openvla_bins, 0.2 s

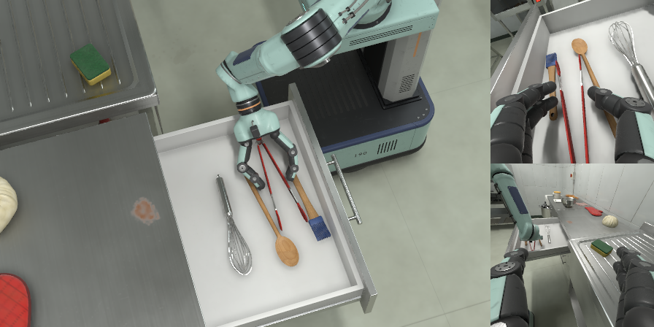R -219 -517 2006, -6 99 -10, -100 -6 4, 152, tips 0 -92 177, 15 90 178, -15 90 178. L 73 33 2041, 33 91 24, -94 33 6, 54, tips 0 39 177, 15 -37 178, -15 -38 178. Camera 1868, -2 -47 -88

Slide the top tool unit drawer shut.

128 128 128 128 128 128 255 128 128 128 128 128 128 128 128 128 124 119 112 128 128 129 91 128 128 128 128 128 128 128 128 128
